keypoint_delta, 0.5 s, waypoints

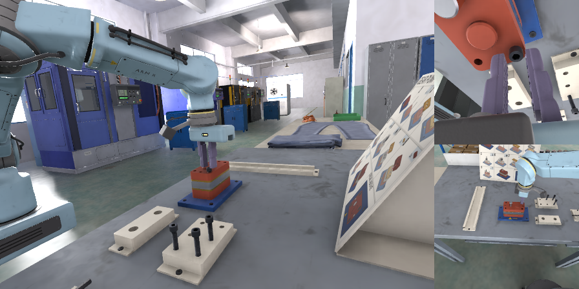R -38 135 527, 0 100 0, 79 0 -61, 17. Camera 237, -1 18 98, 100 8 0

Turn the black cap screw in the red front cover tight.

R499500492494501466506501533
